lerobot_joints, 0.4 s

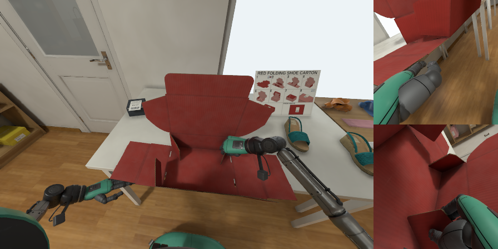R joints 18 37 -25 106 60 -61 -61, 478 -133 843, 37 -1 -93, 15 99 5, 0, tips 15 44 123, 19 58 126, 5 52 126, -13 48 122, -28 48 108. L joints -30 34 20 92 100 -69 -77, 260 344 724, -5 -39 -92, -71 66 -24, 42, tips 56 -91 68, 27 -144 96, 5 -154 102, -18 -145 98, -38 -123 85. Torso joints 296. Base. Head 7 39. Camera 115 11 1357, 72 10 -69, 12 -99 -1
{"right_j1.pos": 17.6, "right_j2.pos": 36.6, "right_j3.pos": -25.4, "right_j4.pos": 106.1, "right_j5.pos": 60.0, "right_j6.pos": -60.6, "right_j7.pos": -61.3, "right_grip.pos": 0, "right_thumb_x.pos": 15.1, "right_thumb_y.pos": 44.1, "right_thumb_z.pos": 122.7, "right_index_x.pos": 19.1, "right_index_y.pos": 57.5, "right_index_z.pos": 125.9, "right_middle_x.pos": 4.9, "right_middle_y.pos": 52.5, "right_middle_z.pos": 126.3, "right_ring_x.pos": -12.7, "right_ring_y.pos": 47.6, "right_ring_z.pos": 121.5, "right_little_x.pos": -27.6, "right_little_y.pos": 47.8, "right_little_z.pos": 108.5, "left_j1.pos": -29.6, "left_j2.pos": 34.4, "left_j3.pos": 19.9, "left_j4.pos": 91.6, "left_j5.pos": 100.3, "left_j6.pos": -68.6, "left_j7.pos": -77.4, "left_grip.pos": 44, "left_thumb_x.pos": 55.7, "left_thumb_y.pos": -91.3, "left_thumb_z.pos": 68.5, "left_index_x.pos": 27.0, "left_index_y.pos": -143.9, "left_index_z.pos": 96.4, "left_middle_x.pos": 4.5, "left_middle_y.pos": -153.5, "left_middle_z.pos": 102.3, "left_ring_x.pos": -17.8, "left_ring_y.pos": -144.8, "left_ring_z.pos": 97.7, "left_little_x.pos": -38.3, "left_little_y.pos": -123.5, "left_little_z.pos": 84.6, "t1.pos": 296.4, "forward.pos": 0.0, "left.pos": 0.0, "turn_left.pos": 0.0, "pan.pos": 7.1, "tilt.pos": 39.2}

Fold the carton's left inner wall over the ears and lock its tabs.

{"right_j1.pos": 17.7, "right_j2.pos": 36.1, "right_j3.pos": -26.0, "right_j4.pos": 104.4, "right_j5.pos": 60.0, "right_j6.pos": -60.4, "right_j7.pos": -62.3, "right_grip.pos": 0, "right_thumb_x.pos": 19.2, "right_thumb_y.pos": 73.8, "right_thumb_z.pos": 106.7, "right_index_x.pos": 19.6, "right_index_y.pos": 36.8, "right_index_z.pos": 117.1, "right_middle_x.pos": 5.0, "right_middle_y.pos": 40.2, "right_middle_z.pos": 119.9, "right_ring_x.pos": -11.9, "right_ring_y.pos": 44.4, "right_ring_z.pos": 120.0, "right_little_x.pos": -27.5, "right_little_y.pos": 47.7, "right_little_z.pos": 108.4, "left_j1.pos": -26.5, "left_j2.pos": 41.4, "left_j3.pos": 21.5, "left_j4.pos": 97.5, "left_j5.pos": 101.2, "left_j6.pos": -74.6, "left_j7.pos": -79.0, "left_grip.pos": 45, "left_thumb_x.pos": 55.1, "left_thumb_y.pos": -91.3, "left_thumb_z.pos": 67.5, "left_index_x.pos": 26.9, "left_index_y.pos": -143.8, "left_index_z.pos": 96.5, "left_middle_x.pos": 4.5, "left_middle_y.pos": -153.5, "left_middle_z.pos": 101.3, "left_ring_x.pos": -17.9, "left_ring_y.pos": -144.9, "left_ring_z.pos": 97.5, "left_little_x.pos": -38.2, "left_little_y.pos": -123.5, "left_little_z.pos": 84.6, "t1.pos": 295.6, "forward.pos": 0.0, "left.pos": 0.0, "turn_left.pos": 0.0, "pan.pos": 7.1, "tilt.pos": 39.2}
